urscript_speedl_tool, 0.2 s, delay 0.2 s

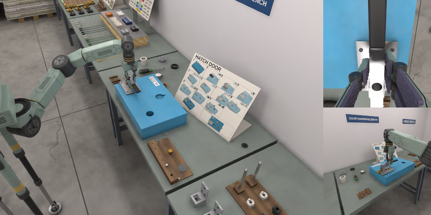R -184 874 1218, 0 100 1, -89 0 -45, 23. Base. Camera 1042, 0 67 74, 100 0 0

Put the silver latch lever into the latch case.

speedl(in_tool([0.006, 0.000, 0.002, 0.00, 0.00, 0.00]), a=5)
rq_move(224)
set_base([0.000, 0.000, 0.00])
